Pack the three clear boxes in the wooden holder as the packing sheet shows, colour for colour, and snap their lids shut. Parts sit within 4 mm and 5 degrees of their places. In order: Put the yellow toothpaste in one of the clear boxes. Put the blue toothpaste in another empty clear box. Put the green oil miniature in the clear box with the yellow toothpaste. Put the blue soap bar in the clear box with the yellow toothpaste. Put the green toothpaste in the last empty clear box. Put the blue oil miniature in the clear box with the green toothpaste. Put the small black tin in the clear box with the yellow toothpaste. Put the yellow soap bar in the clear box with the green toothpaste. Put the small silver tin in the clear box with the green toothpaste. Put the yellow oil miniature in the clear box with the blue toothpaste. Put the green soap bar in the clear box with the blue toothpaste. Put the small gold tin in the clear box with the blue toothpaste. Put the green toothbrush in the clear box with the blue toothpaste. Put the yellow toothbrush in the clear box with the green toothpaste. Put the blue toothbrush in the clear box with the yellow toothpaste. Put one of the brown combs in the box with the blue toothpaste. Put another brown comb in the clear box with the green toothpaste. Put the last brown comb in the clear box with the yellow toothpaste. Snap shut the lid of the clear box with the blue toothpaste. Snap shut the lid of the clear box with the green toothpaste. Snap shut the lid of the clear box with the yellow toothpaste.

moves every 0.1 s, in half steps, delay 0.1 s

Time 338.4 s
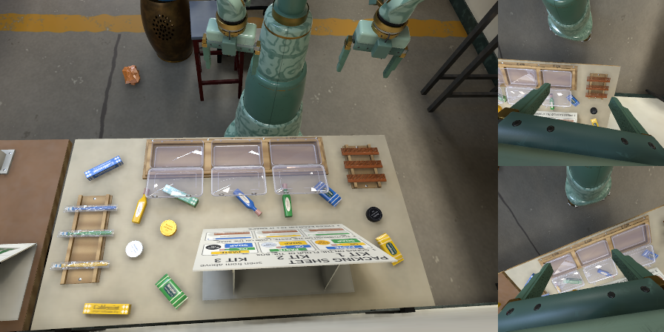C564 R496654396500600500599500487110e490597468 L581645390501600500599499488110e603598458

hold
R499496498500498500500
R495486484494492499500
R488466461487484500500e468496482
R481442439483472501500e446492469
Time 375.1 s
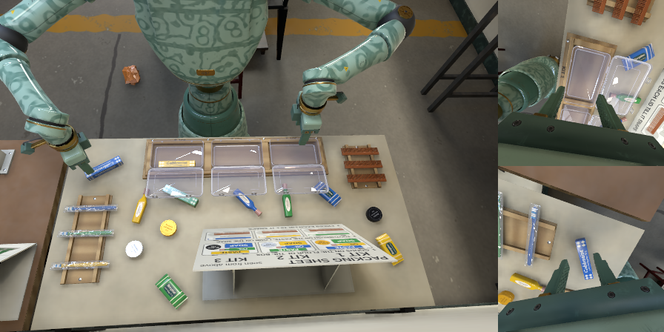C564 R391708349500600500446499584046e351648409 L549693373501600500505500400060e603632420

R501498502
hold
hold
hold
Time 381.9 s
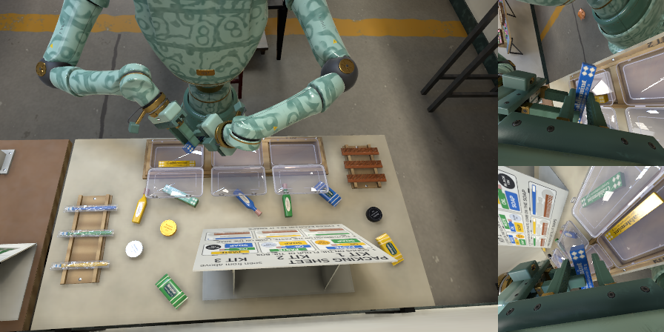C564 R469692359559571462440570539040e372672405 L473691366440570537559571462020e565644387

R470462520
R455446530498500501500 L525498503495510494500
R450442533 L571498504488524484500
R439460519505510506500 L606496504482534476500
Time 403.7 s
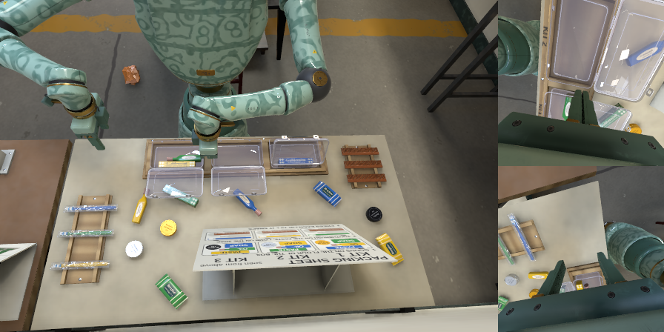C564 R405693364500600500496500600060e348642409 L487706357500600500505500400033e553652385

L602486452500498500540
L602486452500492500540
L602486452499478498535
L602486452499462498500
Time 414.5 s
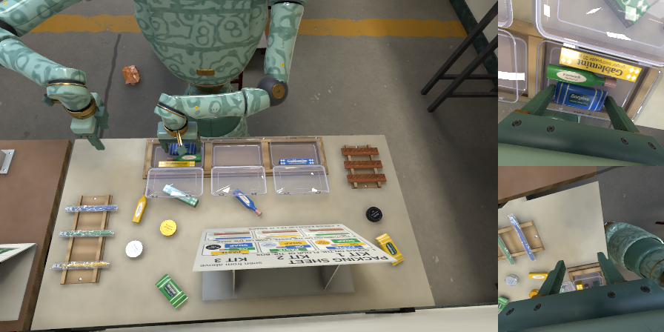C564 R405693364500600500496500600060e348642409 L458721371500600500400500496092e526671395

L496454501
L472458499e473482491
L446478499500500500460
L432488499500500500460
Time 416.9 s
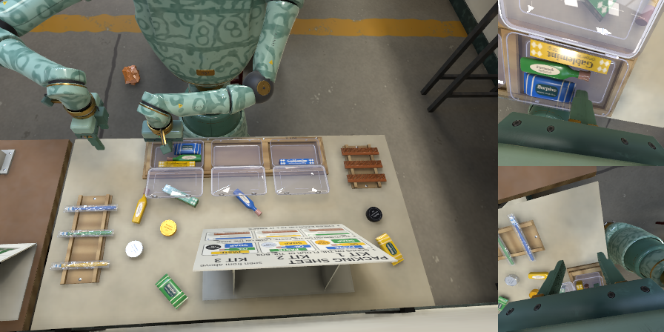C564 R405693364500600500496500600060e348642409 L447719371500600500400500495000e515669395

hold
R519496483510526500500 L500464500
R539494465519552498540 L506428501500496500500
R550492454522562496540 L532412498500480500500
R552494455522564493540 L563416500500464500500
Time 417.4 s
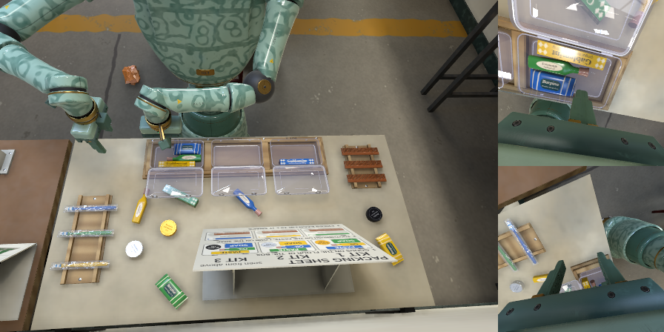C564 R409693360501600507515493599064e353642403 L447712371499600500400499494000e516666393

R553494457520564490500 L582424502500454500500
R552494455519562488500e540506464 L594436504502452499540
R552498455517562487500 L602454502503452500540
R553502454515564483500 L608470503503452500540e608470496
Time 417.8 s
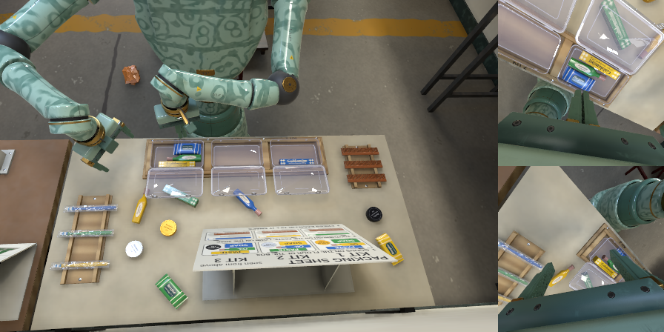C564 R421692349516597520561474575104e364642391 L466695371499600498408498461033e539654384

R554506451512564483500 L612484505503452498520e607478509
R552512453510564480500 L614494504503452498500e609482520
R551516451509562478500 L615498502502452499500e609484530
R548518451506562478500 L615500502502452499500e607486541
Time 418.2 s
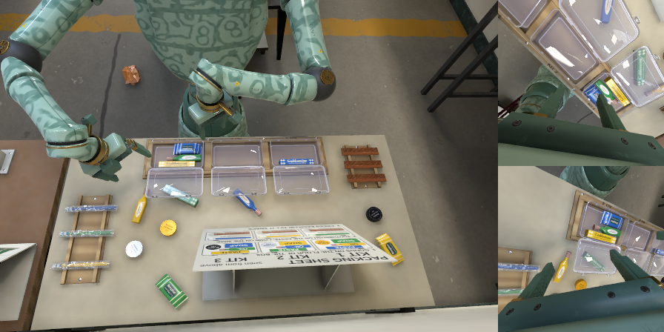C564 R431693340534592519582461542104e369644388 L486692371499600499424499435060e556652386

R540516460501550482500 L616500504502452499500e601486549
R528512471499538486500 L615500505502452499500e597484557
R518508481498524491500 L614500504502452499500e591484563
R510504487498514494500 L615500502502452499500
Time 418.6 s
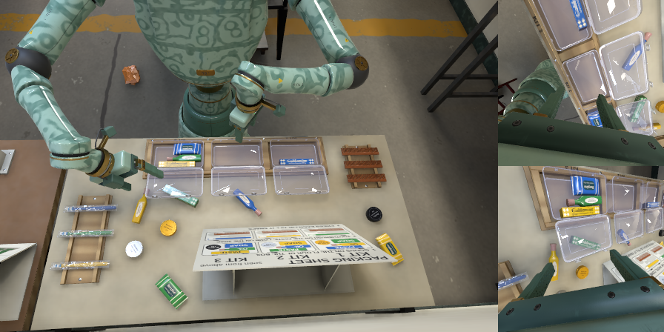C564 R440697331551586505586449506104e372650388 L513692372499600499455499411060e582648400

R504502495498508497500 L615502502502454499500
R500500500 L614504504500454500500
R500500503500500500500 L614506504500452500500
L606506504502456499500
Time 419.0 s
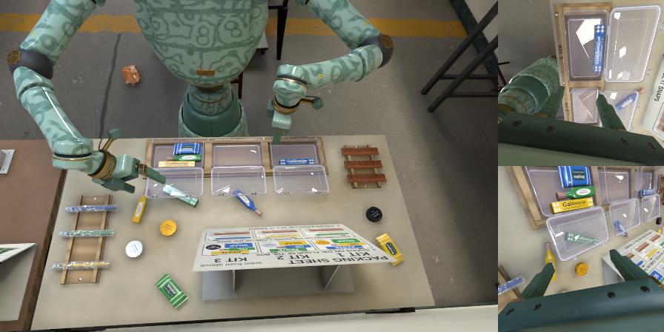C564 R440698329553585501585447502104e371650389 L534693372499600499484499401060e595645412

L567504502502472499500
L521500501500490500500
hold
L498500501
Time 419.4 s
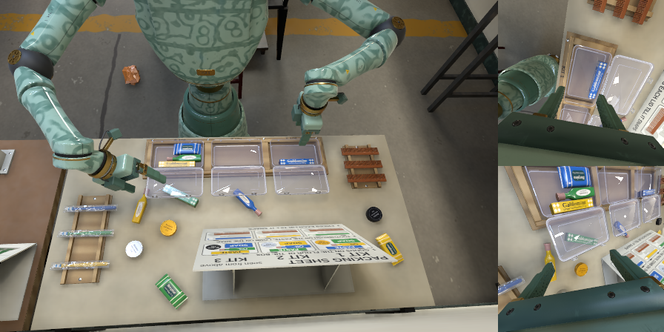C564 R440698329553585502585447502104e371651389 L549693373499600499506500400060e602641422

R501502502
R508518504
R516536505500498500500
R519544505
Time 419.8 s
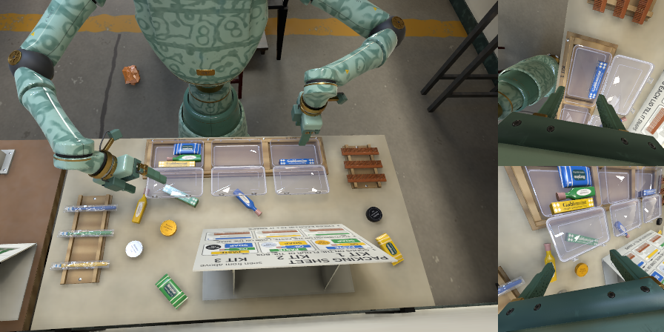C564 R441699330553585502585447502104e372651389 L549694373499600499505500400060e602641422

R520542503500500500500
R524534502
R527524502
R516500505
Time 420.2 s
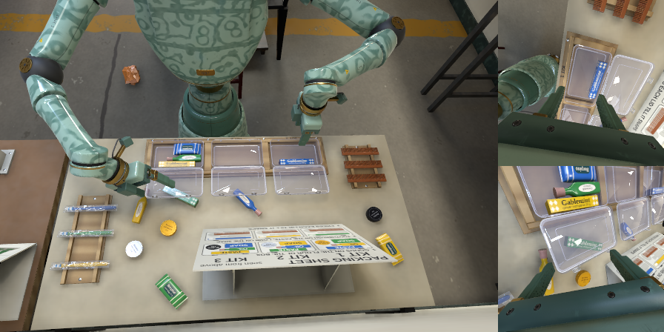C564 R446708330553585503585447503104e376656388 L549694373499600500505500400060e602641422

R504470509
R499448516
R498438527
R498438540
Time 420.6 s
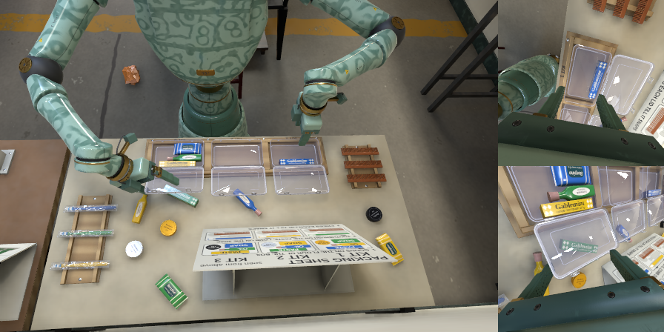C564 R448702333553585502585447503104e373653389 L549694373499600500505500400060e602641422

R497444552
R497454562
R497466568
R496482564
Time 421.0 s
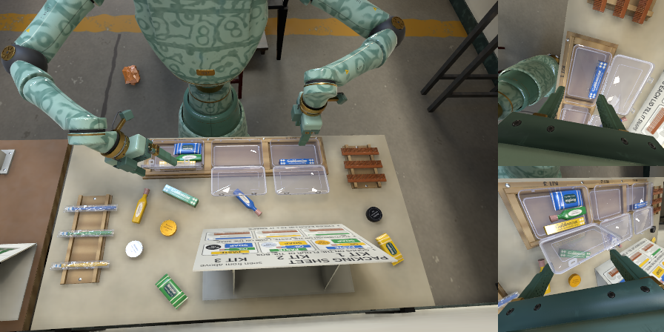C564 R447691344553585502585447503104e365648393 L549694373499600500505500400060e602641422

R497492552
R498498534
R499500518
R499500508
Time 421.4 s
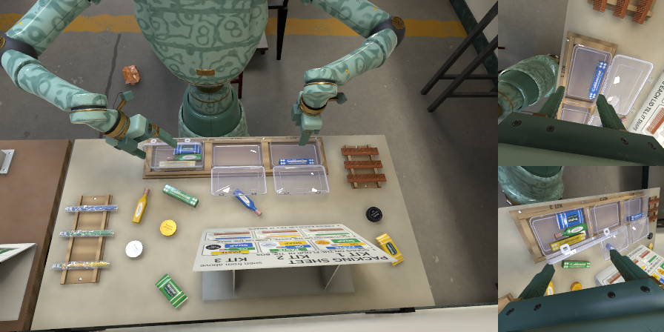C564 R447690353553585502585447503104e361648396 L549694373499600500505500400060e602641422

hold
hold
hold
R496478468
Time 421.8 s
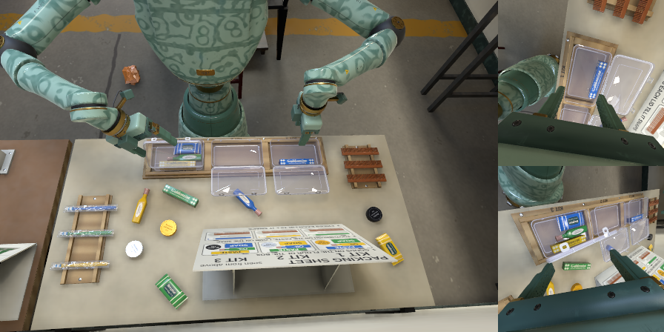C564 R447690354553585503585447503104e360648397 L549694373499600500505500400060e602641422

R489460440498496501500
R497468450498470504500
R506490475499444508500
R510502487497430510500
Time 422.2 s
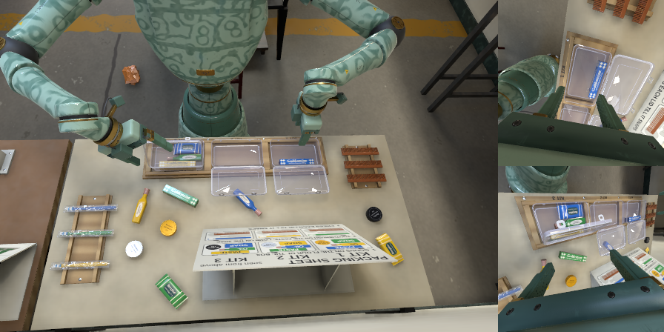C564 R446684344549586513584449521104e368644388 L549694373500600500505500400060e602641422

R510506490494426509460
R507508490494428509460
R506508488493428508460
R505512486493428508480
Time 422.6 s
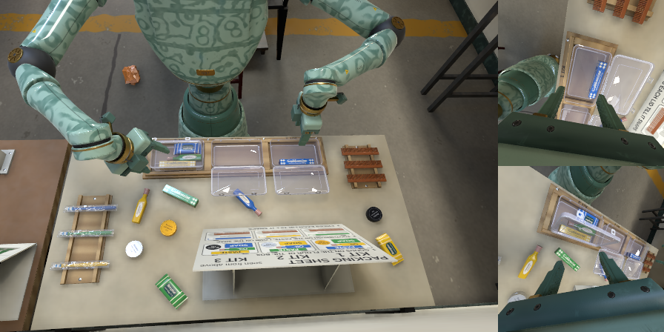C564 R447686342534589530567455559062e379642381 L549694373500600500505500400060e602641422

R502514486490428507500
R502514486489428506500
R502516486491428504500
R501516484490428503500
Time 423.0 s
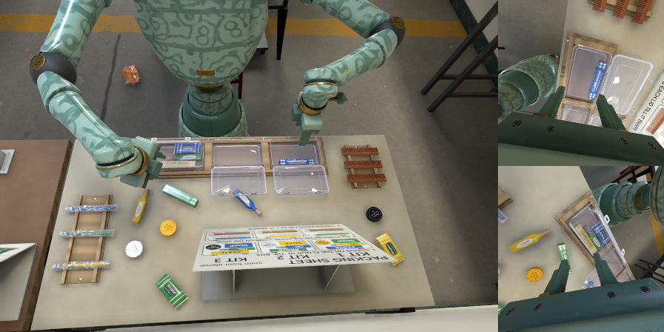C564 R448689339509592538522461590046e397640374 L549694373500600500505500400060e602641422

R502518483488428501500
R502518483487428500500e543522500
R502520483489430499500e534520502
R503520485489430499500e524514502
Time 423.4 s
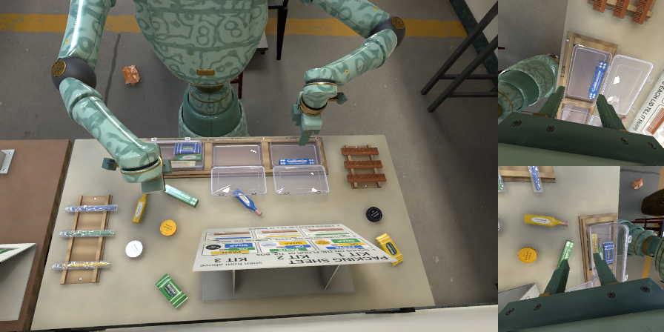C564 R448693335491595531472468591046e407643374 L549694373499600500505500400060e602641422

R503520485490428497500
R503518485491428494500e510520507
R507520487492428493500e505520506
R509518486491428492500
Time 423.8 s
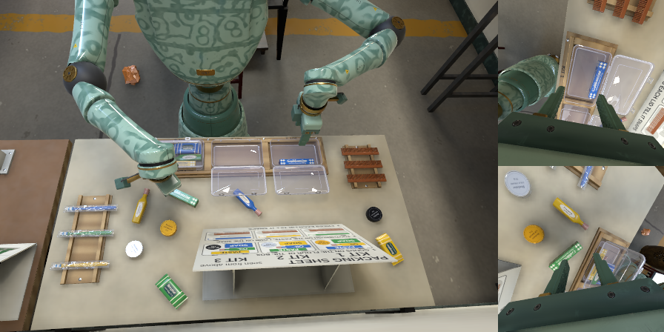C564 R450697332482597517428475565046e410647375 L549694373499600500505500400060e602641422

R512518486494428492500
R515516486494428492500
R518518491496428491500
R518516494497428490500
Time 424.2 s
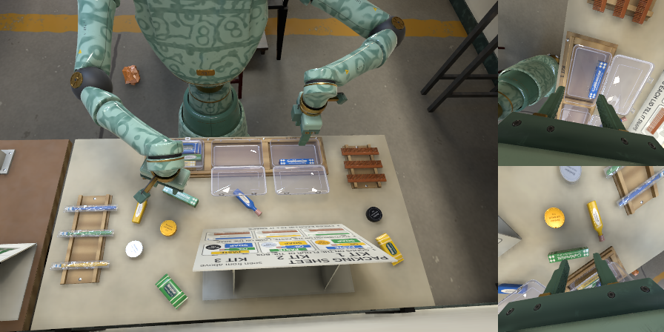C564 R453701329483598504404482520046e411653377 L549694373499600500505500400060e602641422

R518516494500426490500
R519514495500428490500
R522514496500428490500
R522514499503428490500
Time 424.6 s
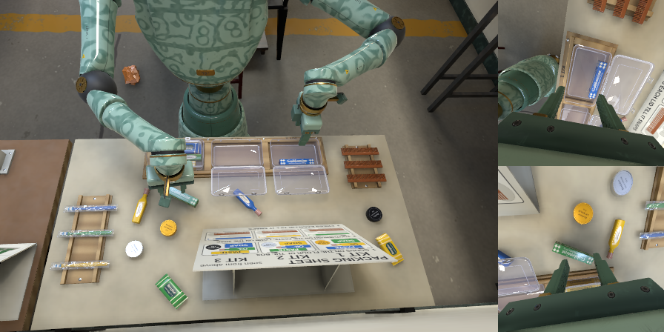C564 R457705328490599497406490467046e411658379 L549694373499600500505500400060e602641422

R523512500506428491500
R522512503507428492500
R522510503505430494500
R518506504504442495500
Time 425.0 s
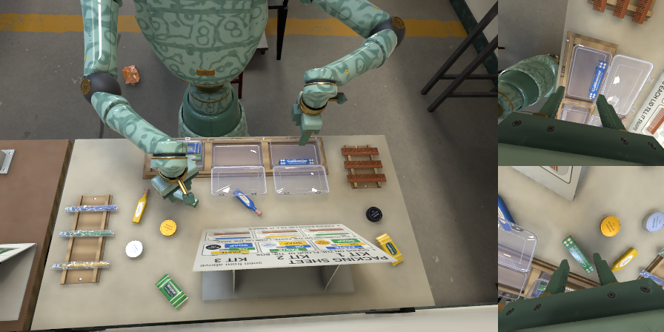C564 R461707328497600498431496428046e413660380 L549694373499600500505500400060e602641422

R514504505504456495500
R507502502503472498500
R506502501502484499500
hold
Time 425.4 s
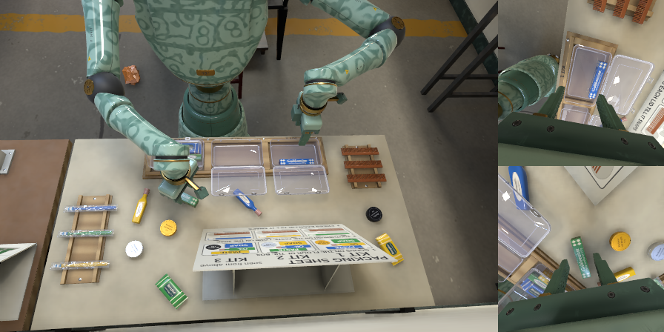C564 R464708328500600500455500411046e415660380 L549694373499600500505500400060e602641422

hold
R498498501500500500500
hold
hold
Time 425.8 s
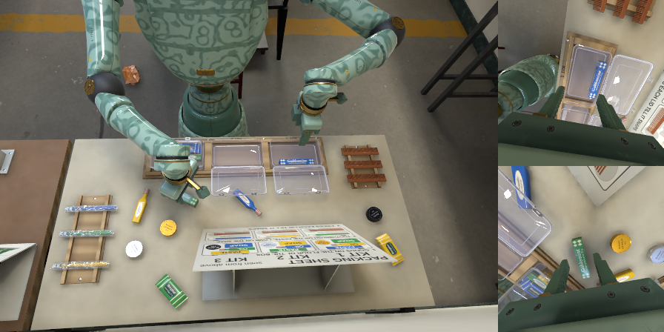C564 R464708328500600500456500410046e415660380 L549694373499600500505500400060e602641422

hold
R502526503
R505552506
R502564506
R500558503
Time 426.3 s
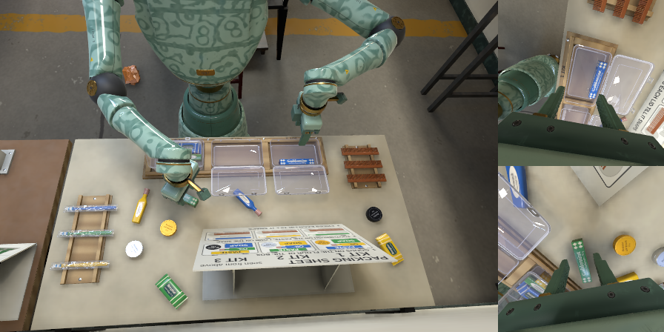C564 R465715329500600501456500410046e416663382 L549694373499600500505500400060e602641422

R500544503
R501526502
hold
hold
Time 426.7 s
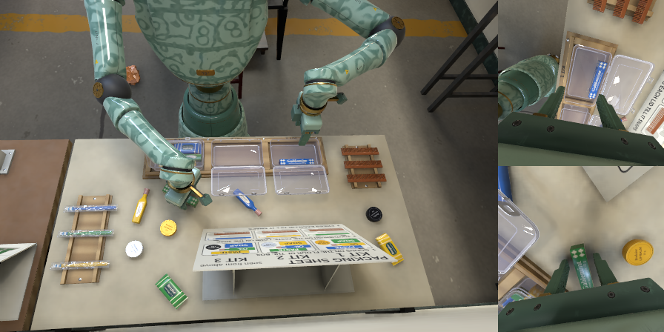C564 R465724329500600500456500410046e418665383 L549694373499600500505500400060e602641422

R498500501
R498500501500500500467
hold
R500500500
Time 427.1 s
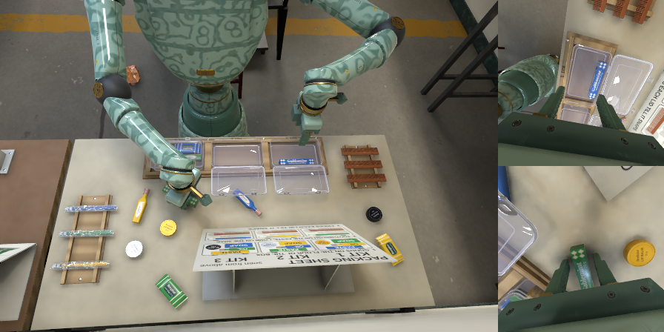C564 R464724329500600500456500410023e417665384 L549694373499600500505500400060e602641422

hold
hold
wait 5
R500478500
R498450501
